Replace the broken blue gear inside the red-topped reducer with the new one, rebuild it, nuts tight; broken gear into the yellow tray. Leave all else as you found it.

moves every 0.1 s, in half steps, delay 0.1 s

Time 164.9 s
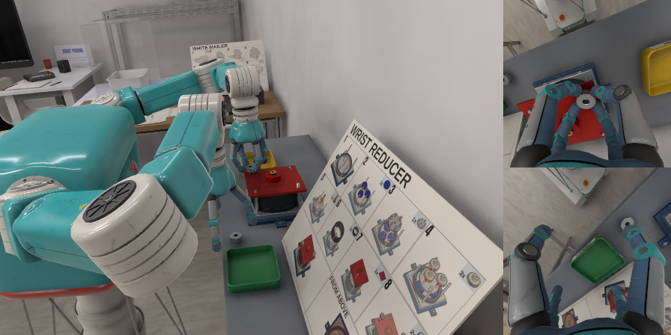C526 R478604401500600500600500508121t500433623i567500623m500567623r433500624e470557330 L492607469500600500446500584026t500517622i519500622m500478623r480500623e467564537

L500496500500384500500i509500501
L498496499500380500500m500495500
L498496499500382500500t500503500e496480500
L498496499500382500500
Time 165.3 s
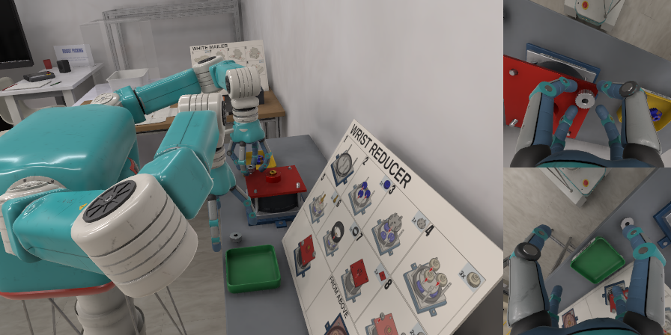C526 R478604401500600500600500508121t500433623i567500623m500567623r433500624e470557330 L492607469500600500401500511044t500528623i528500623m500470623r471500623e466560537

L497498501500380500500t500501500
L497498501500380500500
L498496499500380500500e494478499
L498496499500380500500
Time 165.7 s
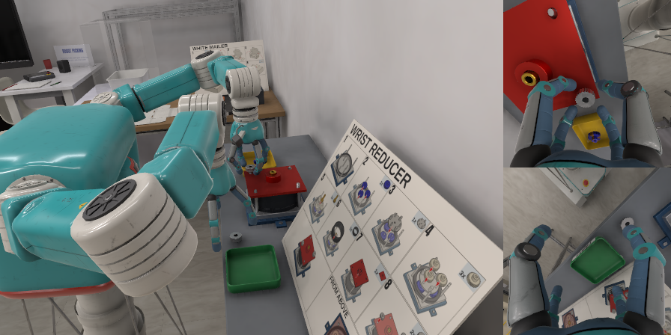C526 R478604401500600500600500508121t500433623i567500623m500567623r433500624e470557330 L492607469500600500422500438045t500529623i529500623m500470623r471500623e466558537

L498496499500382500500
L500498500500382500500
L500498500500380500500e492476498
L498496499501380498500
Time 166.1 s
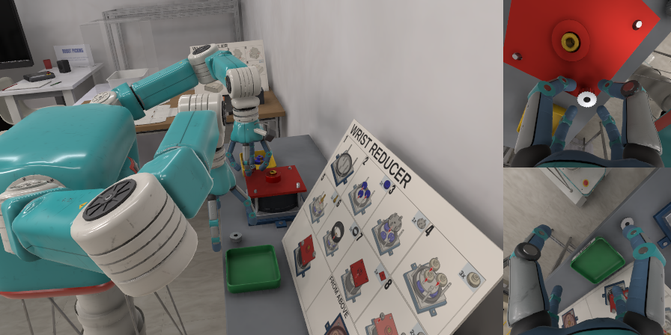C526 R478604401500600500600500508121t500433623i567500623m500567623r433500624e470557330 L492607469500600500499500400045t500529623i529500623m500470623r471500623e464553536

L496496500501382498500
L498498499500382500500
L500498500500380500500
L498496499500380500500e488470493
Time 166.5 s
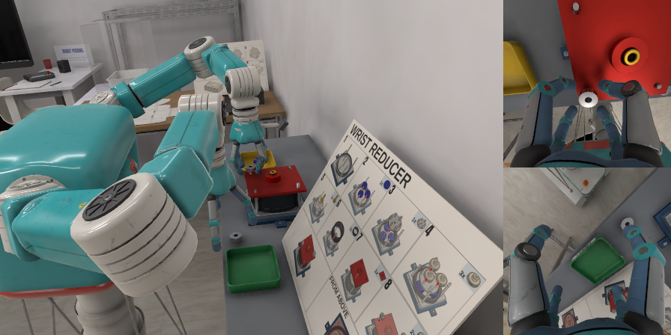C526 R478604401500600500600500508121t500433623i567500623m500567623r433500624e470557330 L492607469500600500577500436045t500529623i529500623m500470623r471500623e463548535

L496496500500380500500
L498496499500382500500
L500498500500382500500
L498498499500380500500
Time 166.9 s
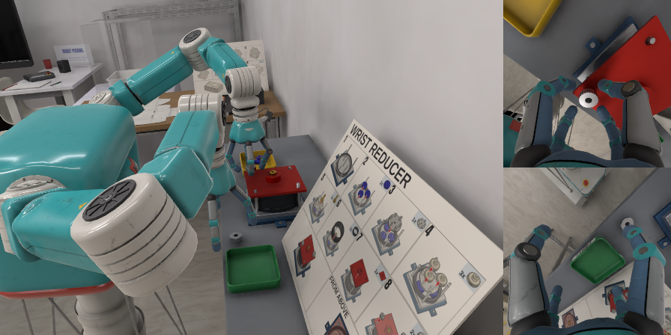C526 R478604401500600500600500508121t500433623i567500623m500567623r433500624e470557330 L492607469500600500598500520045t500529623i529500623m500470623r471500623e461543533

L498496499500380500500
L498496499500382500500
L498496499500382500500e484468481
L497498501500388500500
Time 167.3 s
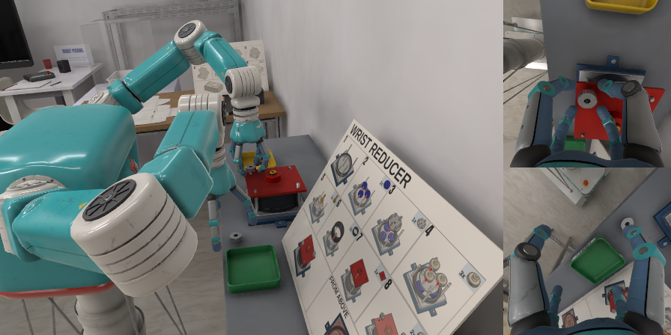C526 R478604401500600500600500508121t500433623i567500623m500567623r433500624e470557330 L492607469500600500546500589045t500529623i529500623m500470623r471500623e458537531

L497496501500430500500
L499496502500476500500
L500498500500496500500
hold
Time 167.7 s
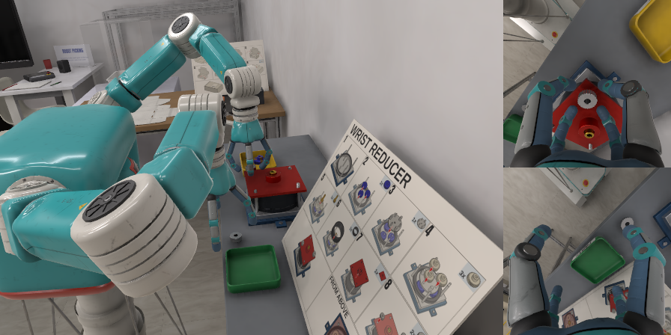C526 R478604401500600500600500508121t500433623i567500623m500567623r433500624e470557330 L492607469500600500494500600045t500529623i529500623m500470623r471500623e456533528

hold
Lt500496500i496500500m500504500r503500500
Lt500488500i488500500m500512500r511500500
L497498498500502500500t500488500i488500500m500512500
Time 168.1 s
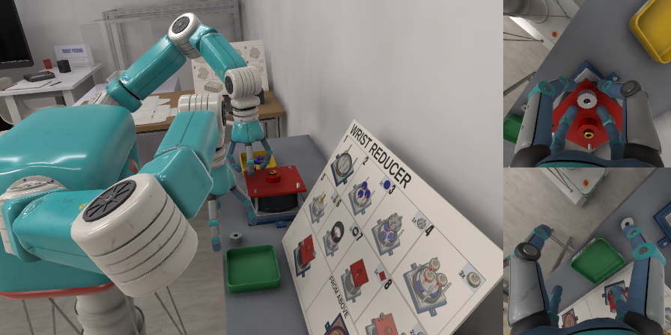C526 R478604401500600500600500508121t500433623i567500623m500567623r433500624e470557330 L492607469500600500494500600037t500525623i526500623m500474623r473500623e456533528

L496498500500510500500t500489500i488500500m500512500r511500500
L497498501500550500500t500495500i494500500m500506500r505500500
L498498499500592500500t500494497i491500496m500509496r508500497
L498498499500614500500t500481488i475500483m500527482r526500484
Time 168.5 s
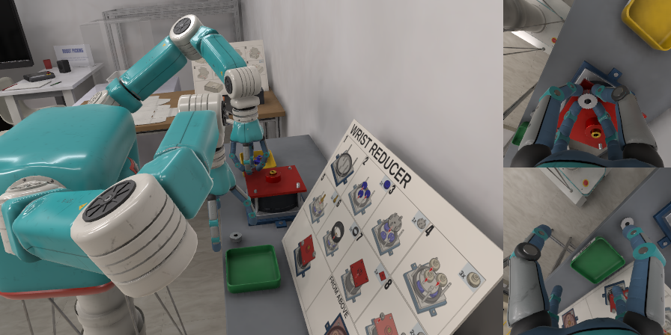C526 R478604401500600500600500508121t500433623i567500623m500567623r433500624e470557330 L492607469500600500519500598023t500518624i517500624m500481625r480500624e456534529

L498498499500618500500t500472480i464500470m500538469r537500471
L498496499500620500500t500475483i468500475m500533475r533500476
L498496499500620500500t500471478i464500468m500538467r538500468
L498496496498620499500t500469476i462500465m500540463r541500464
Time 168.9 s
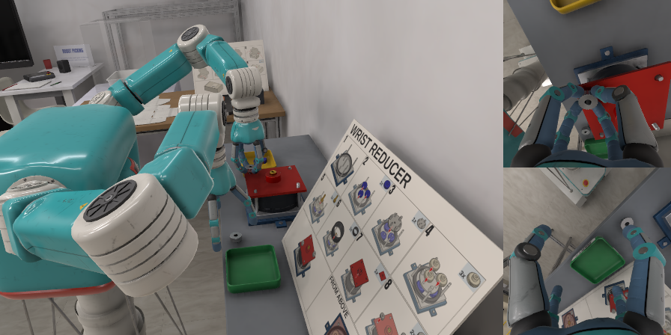C526 R478604401500600500600500508121t500433623i567500623m500567623r433500624e470557330 L492607469500600500593500537020t500516623i515500622m500483623r481500622e460542533

L498494496498620499500e510522506
L495494497500620500500
L495494497500620500500i462500465
L495494497500620500500
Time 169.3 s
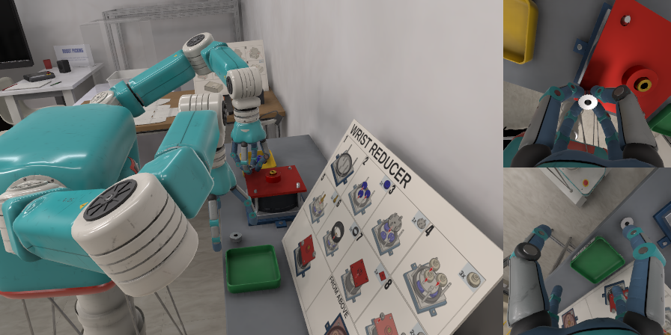C526 R478604401500600500600500508121t500433623i567500623m500567623r433500624e470557330 L492607469500600500592500461020t500516623i515500622m500483622r482500622e462546534

L494494499500620500500
L494494499500620500500e505516503
L494494499500620500500
L493494500500620500500
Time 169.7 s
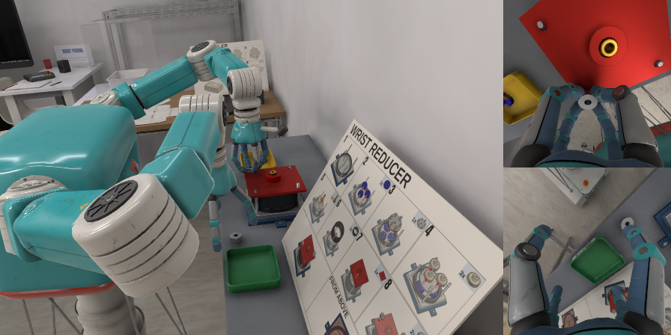C526 R478604401500600500600500508121t500433623i567500623m500567623r433500624e470557330 L493607469500600500528500404020t500516623i515500622m500483622r482500622e464551535

L493494500500620500500
L493494500500620500500
L494494501500620500500
L493494503500620500500
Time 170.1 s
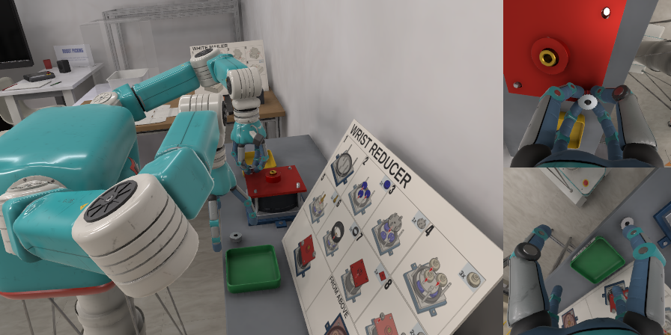C526 R478604401500600500600500508121t500433623i567500623m500567623r433500624e470557330 L492607468500600500442500418020t500516622i515500622m500483622r482500622e465556536

L493494503500618500500e502512504
L496494502500618500500
L496494502500620500500
L498494503500620500500
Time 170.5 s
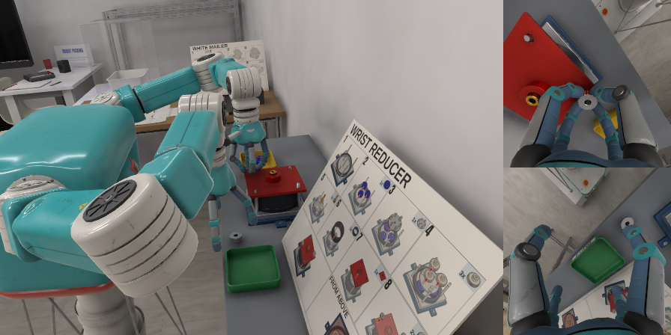C526 R478604401500600500600500508121t500433623i567500623m500567623r433500624e470557330 L492607468500600500400500505020t500516622i515500622m500483622r482500622e467561536

L498494503501620498500
L499494502501620498500
L499494502500612500500
L499494502500570500500
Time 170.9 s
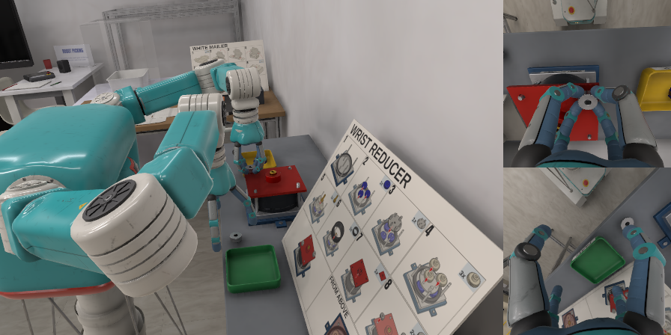C526 R478604401500600500600500508121t500433623i567500623m500567623r433500624e470557330 L492608468500600500432500573020t500516622i515500622m500483622r482500622e467564536

Lm499541463r541500464
hold
L500494500500500500500
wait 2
Lt500475483i468500476m499534474r534500475
Lt500491496i488500494m499514494r514500494
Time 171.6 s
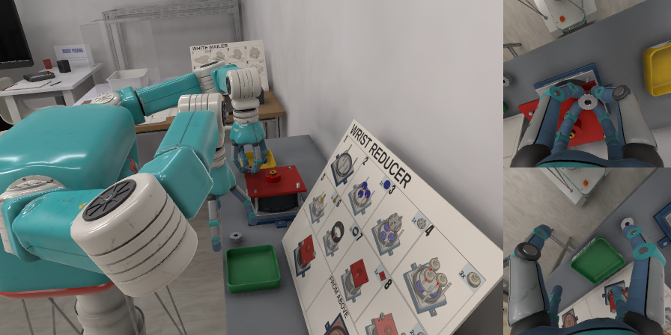C526 R478604401500600500600500508121t500433623i567500623m500567623r433500624e470557330 L492608468500600500449500586020t500516623i515500622m500483623r482500622e468565536

Lt500501500i501500500m500499500r499500500
L500494500500490500500t500502500i502500500m500498500r498500500
L500496500500448500500t500503500i502500500m500497500r497500500e496486502
L499496502501406498500t500503499i503500499m500497499r497500499
L497496501501386498500t500510500i511500500m500490500r491500500
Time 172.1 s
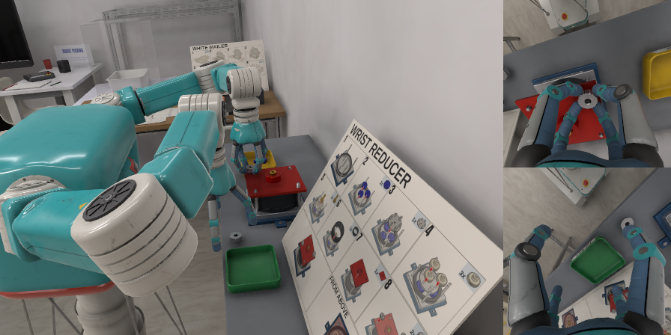C526 R478604401500600500600500508121t500433623i567500623m500567623r433500624e470557330 L492607469500600500428500570027t500520623i519500623m500480623r479500623e467563536

L498498499500382500500t500509500i512500499m500491500r493500500
L498498499500380500500i509500500
L497498501500380500500t500502500i503500500m500497500
L497498501500382500500e494480501
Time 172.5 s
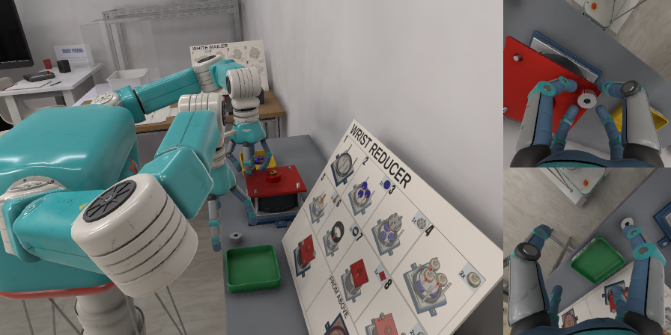C526 R478604401500600500600500508121t500433623i567500623m500567623r433500624e470557330 L492607468500600500400500500043t500529623i529500622m500472623r472500623e467561536

L499496502500382500500i500500501
L498496499500380500500
L498498499500380500500
L498496499500380500500
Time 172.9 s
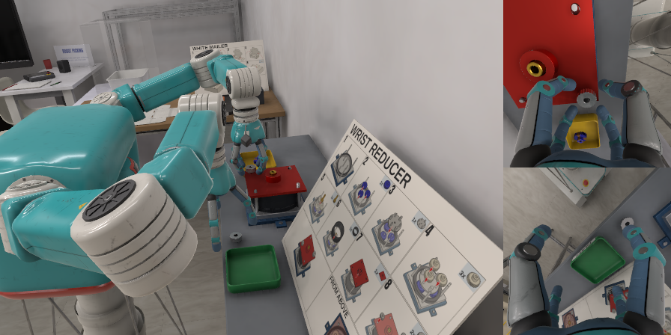C526 R478604401500600500600500508121t500433623i567500623m500567623r433500624e470557330 L492607469500600500437500422045t500529623i529500623m500471623r471500623e466557536

L497498501500380500500e492474498
L497496501500382500500
L497496501500382500500
L499498502500380500500
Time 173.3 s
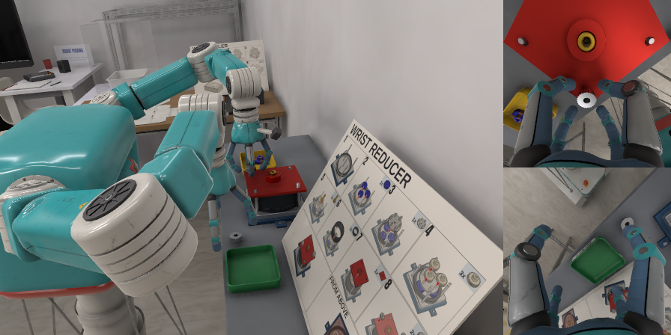C526 R478604401500600500600500508121t500433623i567500623m500567623r433500624e470557330 L492607469500600500521500402045t500529623i530500623m500471623r471500623e464552536

L500498500500380500500
L498496499500380500500
L497496498500380500500e489470491
L497498501502382501500
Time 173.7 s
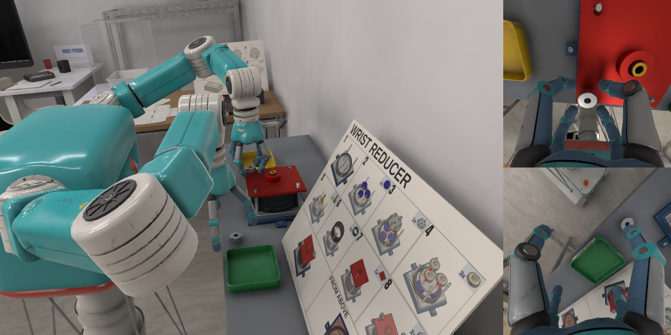C526 R478604401500600500600500508121t500433623i567500623m500567623r433500624e470557330 L492607469500600500589500455045t500529623i529500623m500471623r471500623e463548535

L497498501502382501500r499500501
L498498499500380500500
L498496499500380500500
L497496501500382500500
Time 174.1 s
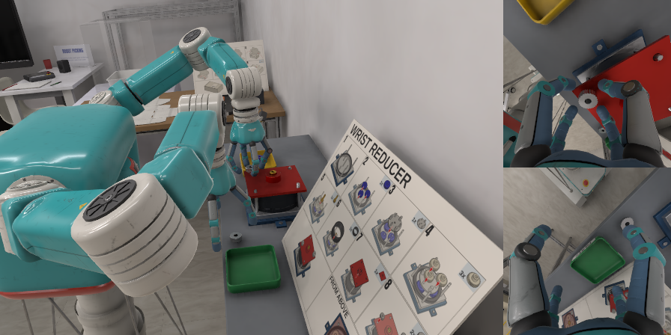C526 R478604401500600500600500508121t500433623i567500623m500567623r433500624e470557330 L492608469500600500591500542045t500529623i529500623m500471623r471500623e460542533

L497496501500382500500
L500498500500380500500e485468482
L498498499502388501500
L498496499500430500500
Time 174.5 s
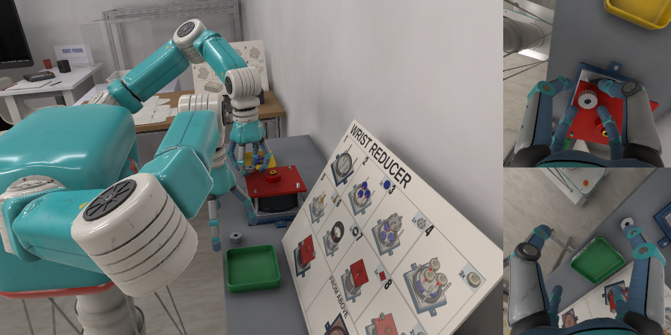C526 R478604401500600500600500508121t500433623i567500623m500567623r433500624e470557330 L492608469500600500525500597045t500529623i529500623m500471623r470500624e458536530

hold
L499498502500496500500
hold
hold
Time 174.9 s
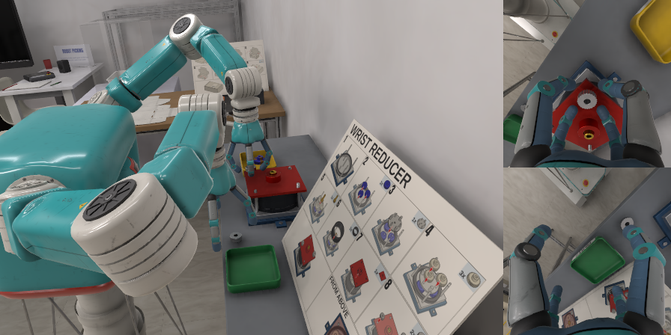C526 R478604401500600500600500508121t500433623i567500623m500567623r433500624e470557330 L492608469500600500494500600045t500529623i529500623m500471623r470500624e456534529

L497496501t500496500i495500500m500504500r505500500
L498496499500502500500t500488500i487500500m500512500r513500500
Lt500488500r513500500
L498496499500510500500t500489500i488500499m500512500r512500499
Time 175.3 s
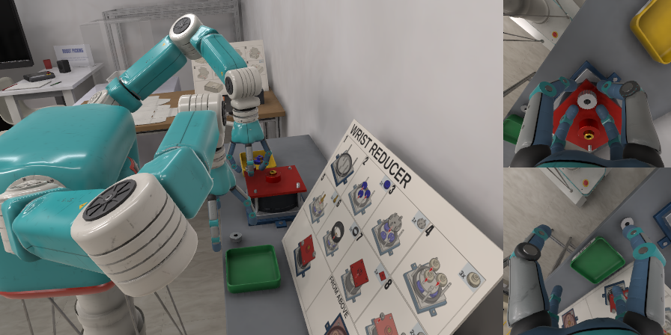C526 R478604401500600500600500508121t500433623i567500623m500567623r433500624e470557330 L492607469500600500494500600037t500525623i526500624m500474623r474500624e456534529

L497496501500550500500t500492496i486500494m500513495r514500494
L497498501500592500500t500483489i475500484m500524485r527500483
L498498499500614500500t500478485i470500478m500531477r533500476
L498496499500618500500t500477485i469500477m500531477r534500475
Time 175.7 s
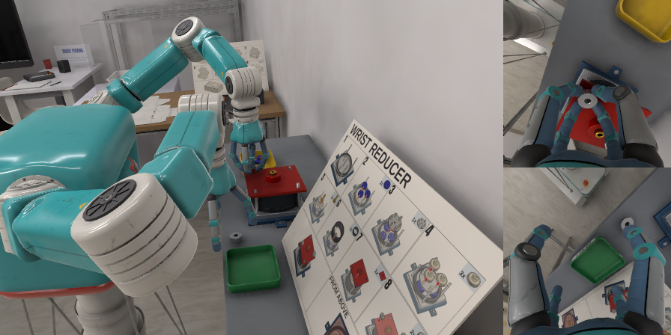C526 R478604401500600500600500508121t500433623i567500623m500567623r433500624e470557330 L492607469500600500530500596022t500517623i516500623m500483623r482500624e458536530

L498494499498618499500t500478486i470500478m500530478r532500476
L498494499498620499500
L497494498501620498500
L497494498501620498500
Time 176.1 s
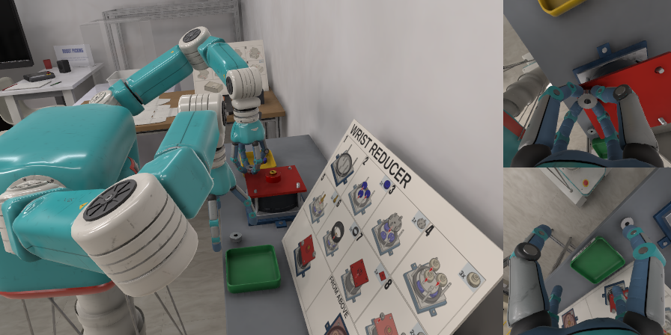C526 R478604401500600500600500508121t500433623i567500623m500567623r433500624e470557330 L492608469500600500593500537020t500517622i516500622m500483622r482500623e461543533

L497494498500620500500t500477485i468500476m500532476r534500474e507520507
L496494500500620500500t500474482i465500471m500535472r537500470
L496494500500620500500t500472479i462500467m500538467r540500465
L496494500500620500500t500471477i461500464m500539464r541500462
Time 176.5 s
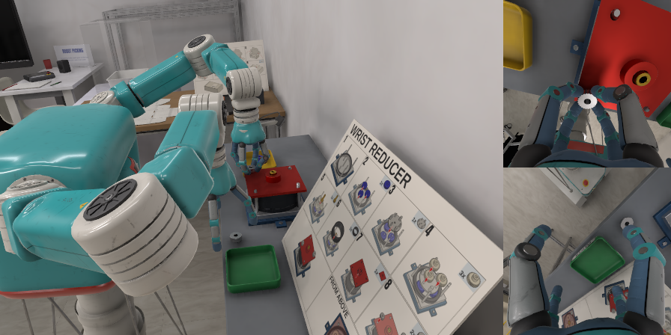C526 R478604401500600500600500508121t500433623i567500623m500567623r433500624e470557330 L492608469500600501587500451020t500517622i516500622m500483622r483500623e463548535

L496494500499618502500m500539465
L496494500500618500500t500471478e505516503
L496494500500620500500
L496494500500620500500
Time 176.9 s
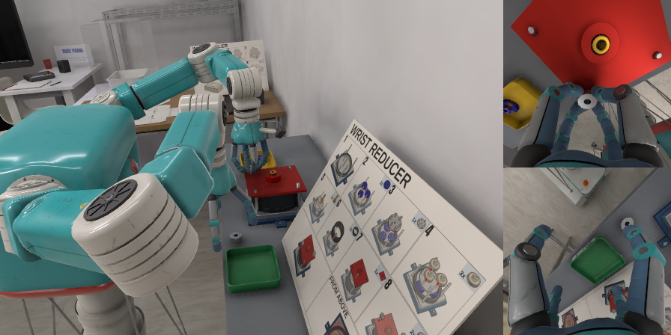C526 R478604401500600500600500508121t500433623i567500623m500567623r433500624e470557330 L492608468500600500517500401020t500516622i516500622m500483622r483500623e465553536

L496494500499620502500
L496494500500620500500
L497494501500620500500t500473480i463500468m500537468r539500466
L497494501500620500500i462500467m500538467r539500465
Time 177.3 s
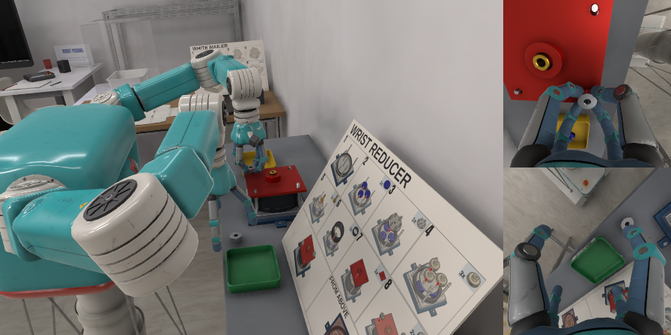C526 R478604401500600500600500508121t500433623i567500623m500567623r433500624e470557330 L492608468500600500434500425020t500516622i516500622m500483622r483500623e466558536

L497494501500620500500i463500468m500537468r539500466e503510499
L497494501500620500500t500478486i469501477m499531477r533501475
L497494501500618500500t500479487i470501479m499530478r532501477
L497494501499618502500i470501479r532501477
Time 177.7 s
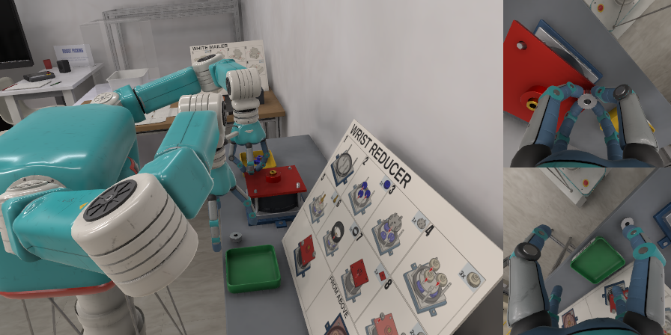C526 R478604401500600500600500508121t500433623i567500623m500567623r433500624e470557330 L492608468500600500400500505020t500516622i516500622m500483622r483500623e467561536

L497494501499620502500i470501479r532501477
L497494501500612500500
L498494499501570498500t500477486i468501477m499532476r534501475
L498494499500526500500t500479487i470501479m499530478r532501477
